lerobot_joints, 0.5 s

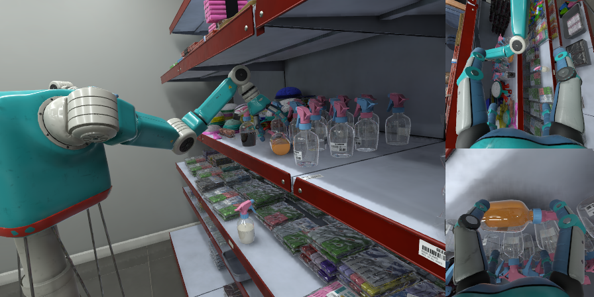R joints 68 6 53 81 -57 -101 -22, 549 -529 454, 19 -46 -87, 82 -41 40, 120, tips 0 -67 123, 67 0 123, 0 66 124, -66 0 124. L joints 48 23 0 126 -87 90 -122, 349 69 594, 3 -93 -36, -90 14 -42, 126, tips 0 73 123, 73 0 123, 0 -73 123, -73 0 123. Torso joints 628. Camera -343 -773 599, 87 44 -22, 43 -90 -11
{"right_j1.pos": 68.2, "right_j2.pos": 5.8, "right_j3.pos": 52.5, "right_j4.pos": 80.6, "right_j5.pos": -57.5, "right_j6.pos": -100.9, "right_j7.pos": -21.8, "right_grip.pos": 95, "right_thumb_x.pos": 0.0, "right_thumb_y.pos": -66.8, "right_thumb_z.pos": 123.2, "right_index_x.pos": 66.5, "right_index_y.pos": 0.0, "right_index_z.pos": 123.2, "right_middle_x.pos": 0.0, "right_middle_y.pos": 66.4, "right_middle_z.pos": 123.5, "right_ring_x.pos": -66.5, "right_ring_y.pos": 0.0, "right_ring_z.pos": 123.7, "left_j1.pos": 48.5, "left_j2.pos": 23.1, "left_j3.pos": 0.0, "left_j4.pos": 126.4, "left_j5.pos": -87.1, "left_j6.pos": 90.5, "left_j7.pos": -121.6, "left_grip.pos": 100, "left_thumb_x.pos": 0.0, "left_thumb_y.pos": 72.7, "left_thumb_z.pos": 123.1, "left_index_x.pos": 72.8, "left_index_y.pos": 0.0, "left_index_z.pos": 123.1, "left_middle_x.pos": 0.0, "left_middle_y.pos": -72.8, "left_middle_z.pos": 123.1, "left_ring_x.pos": -72.8, "left_ring_y.pos": 0.0, "left_ring_z.pos": 123.1, "t1.pos": 628.4}

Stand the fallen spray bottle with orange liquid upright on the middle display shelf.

{"right_j1.pos": 69.0, "right_j2.pos": 10.2, "right_j3.pos": 58.1, "right_j4.pos": 72.3, "right_j5.pos": -53.5, "right_j6.pos": -102.0, "right_j7.pos": -21.0, "right_grip.pos": 87, "right_thumb_x.pos": 0.0, "right_thumb_y.pos": -61.5, "right_thumb_z.pos": 123.7, "right_index_x.pos": 61.5, "right_index_y.pos": 0.0, "right_index_z.pos": 123.7, "right_middle_x.pos": 0.0, "right_middle_y.pos": 62.4, "right_middle_z.pos": 124.0, "right_ring_x.pos": -62.5, "right_ring_y.pos": 0.0, "right_ring_z.pos": 124.2, "left_j1.pos": 48.5, "left_j2.pos": 23.1, "left_j3.pos": 0.0, "left_j4.pos": 126.5, "left_j5.pos": -87.1, "left_j6.pos": 90.5, "left_j7.pos": -121.6, "left_grip.pos": 100, "left_thumb_x.pos": 0.0, "left_thumb_y.pos": 72.7, "left_thumb_z.pos": 123.1, "left_index_x.pos": 72.8, "left_index_y.pos": 0.0, "left_index_z.pos": 123.1, "left_middle_x.pos": 0.0, "left_middle_y.pos": -72.8, "left_middle_z.pos": 123.1, "left_ring_x.pos": -72.8, "left_ring_y.pos": 0.0, "left_ring_z.pos": 123.1, "t1.pos": 628.4}
